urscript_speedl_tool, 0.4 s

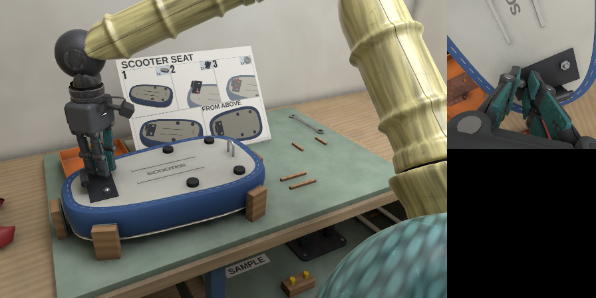R -259 383 641, -1 100 0, -26 -1 -96, 15. Camera 521, 0 47 88, 100 0 0

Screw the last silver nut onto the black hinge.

speedl(in_tool([-0.004, 0.002, 0.019, 0.00, 0.01, -0.89]), a=5)
rq_move(221)
